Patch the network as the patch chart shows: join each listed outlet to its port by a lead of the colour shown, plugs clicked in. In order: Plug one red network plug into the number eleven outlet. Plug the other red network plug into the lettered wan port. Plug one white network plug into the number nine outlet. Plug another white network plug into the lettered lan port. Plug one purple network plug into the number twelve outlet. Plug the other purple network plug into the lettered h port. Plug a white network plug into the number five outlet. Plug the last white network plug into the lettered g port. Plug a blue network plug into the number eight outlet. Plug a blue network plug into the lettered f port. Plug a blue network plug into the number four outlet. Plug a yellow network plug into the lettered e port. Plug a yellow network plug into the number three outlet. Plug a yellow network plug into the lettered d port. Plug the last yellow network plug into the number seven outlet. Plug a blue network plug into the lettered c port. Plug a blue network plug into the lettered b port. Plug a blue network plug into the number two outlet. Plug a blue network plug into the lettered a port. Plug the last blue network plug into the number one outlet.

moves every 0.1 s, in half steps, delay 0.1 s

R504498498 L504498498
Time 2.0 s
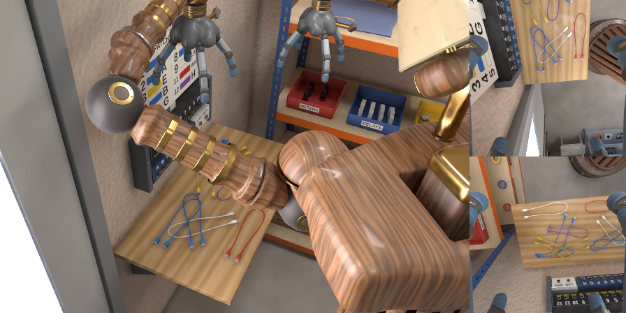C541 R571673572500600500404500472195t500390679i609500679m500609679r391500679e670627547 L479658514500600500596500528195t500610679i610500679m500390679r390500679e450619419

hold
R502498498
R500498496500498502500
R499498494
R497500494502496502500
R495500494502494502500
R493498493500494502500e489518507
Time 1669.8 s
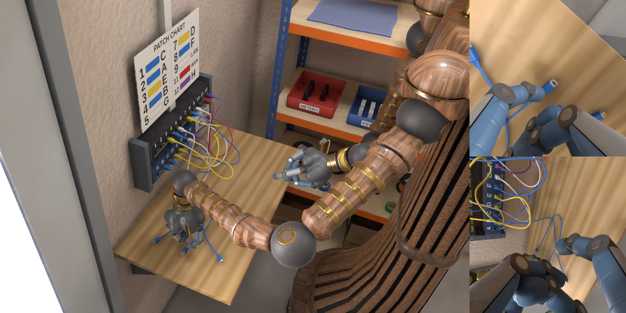C541 R552752515422557526527568432000t500517654i527500679m500476610r473500679e651764575 L472800478498600499448498415000t500467616i520500679m500508648r480500679e546705408

Rt500505493 L504522498
L504526500
Rt500504495 L504524500t500499503
L502518500
L502510500
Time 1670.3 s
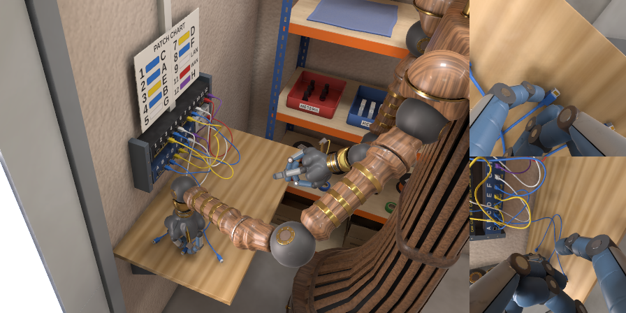C541 R552752515422557526527568432000t500518651i527500679m500476610r473500679e651764576 L472807478499600498448498415000t500467616i520500679m500508648r480500679e546708410

Rt500503497 L502506502500502500500t500499504
Rt500503498 L502502502
Lt500499505
Rt500503499 Lt500499506i501500500r501501501
Li502500500
Lr502501501
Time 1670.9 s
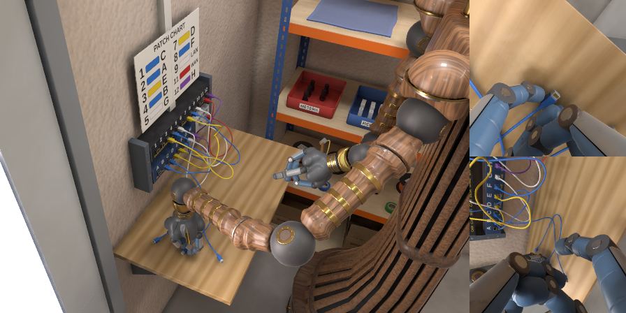C541 R552752515422557526527568432000t500518653i527500679m500475610r473500679e651764576 L472808477500600498447498415000t500467616i519500679m500508648r480500679e546708411

Rt500505494 L504502500t500499503i492500499r508501499
Rt500505493
Lr508500499
Lt500499504r508500499
hold
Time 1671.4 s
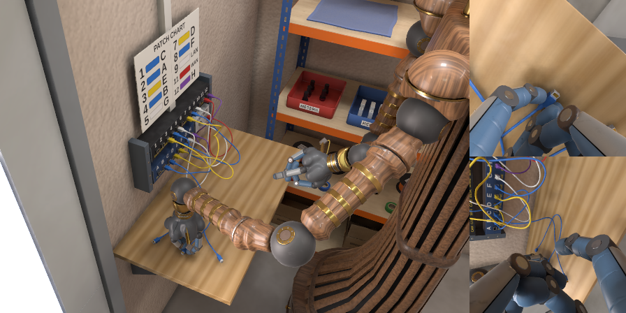C541 R552752515422557526527568432000t500518651i527500679m500476610r473500679e651764576 L472808478499600499447499415000t500467616i516500679m500508648r486500679e546708411

Lt500499505r508499498
Rt500503497 Li496500498r509499497
Rt500503498 Lt500499506r510499496
Lr512499494
Rt500503499 Lt500499504r512499493
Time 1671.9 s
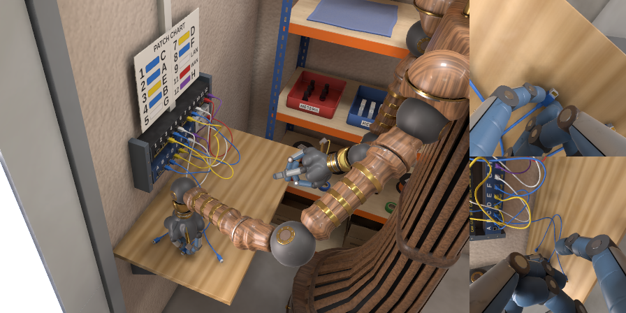C541 R552752515422557526527568432000t500518652i527500679m500475610r473500679e650764576 L472808478499600499447498415000t500467617i518500680m500508649r489500681e546708411

Lt500499503r510499494
Lr508499495
Rt500505494 Lr507499495
Rt500505493 Lt500499504r507500495
L506502499t500499505
Rt500504495 L506500499t500499506r510500494
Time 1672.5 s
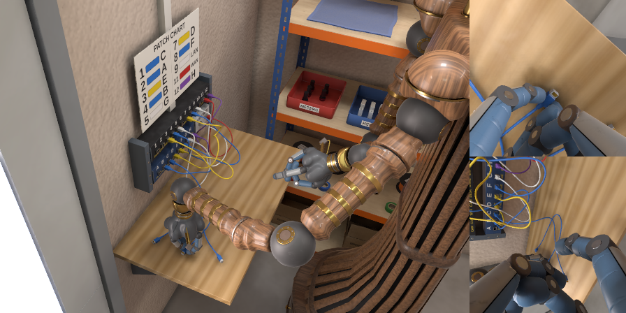C541 R552752515422557526527568432000t500518652i527500679m500476610r473500679e650764576 L472808478499600499447498415000t500467616i517500680m500508648r488500680e546708411

L504498500
L504496500
Rt500503497 L504494500
L504494498
Rt500503498 L504494500t500499503r501500501
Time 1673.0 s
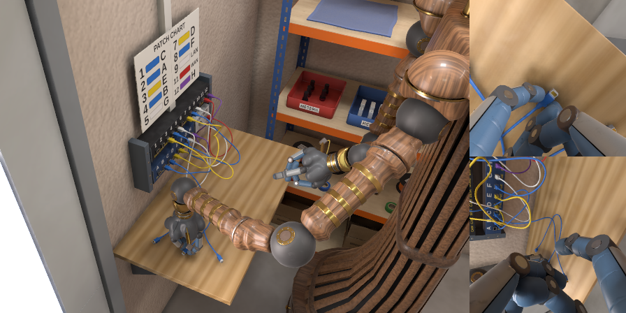C541 R552752515422557526527568432000t500518651i527500679m500476610r473500679e650764576 L472807477500600498447498415000t500467617i519500681m500508649r490500678e546708410

Lr501501501
Rt500503499 L502496502t500499504r503501500
Rt500504498 Lt500499505r506501498
Rt500505495 Lt500499506r509500496
Rt500505493 Lr511499494
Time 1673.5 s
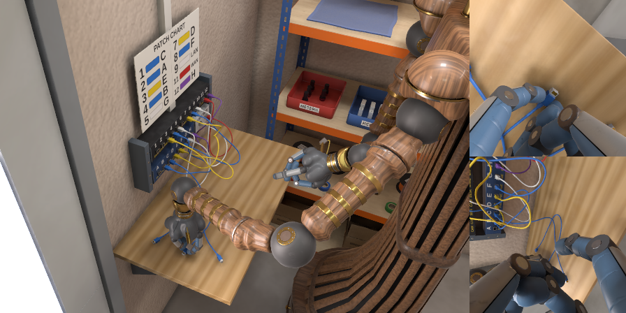C541 R552752515422557526527568432000t500517654i527500679m500476610r473500679e651764576 L472807477500600498447498415000t500467616i517500680m500508648r488501681e546708410

L500496498
Rt500504495 L497494494
L493492489
Rt500503497 L488492481500502500500
L484488475500504500500
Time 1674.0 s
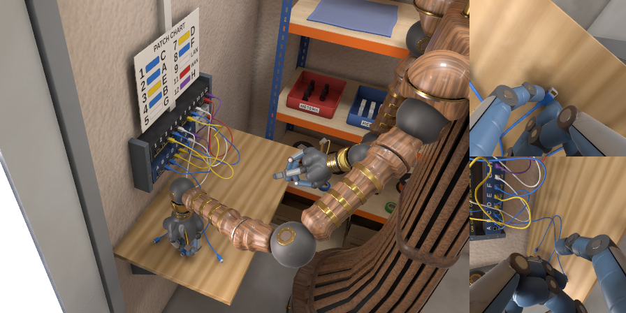C541 R552752515422557526527568432000t500518651i527500679m500476610r473500679e651764576 L471806475500600498447498415000t500467617i519500681m500508649r490500680e546707409

Rt500503498 L479484470
L477484466498504502500
Rt500503499 L477484464
L475484464500502500500
Rt500505494 L472484460500502500500
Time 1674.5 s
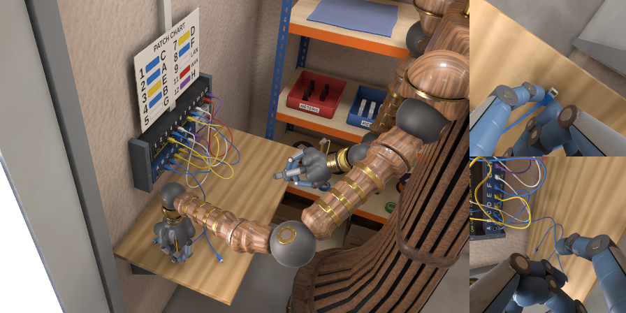C541 R552752515422557526527568432000t500517654i527500679m500476610r473500679e651764575 L465803467499600498444498417000t500467616i519500681m500508649r490500680e546704407

L470482458
L470482456
L470484454
L468484453
L470482456
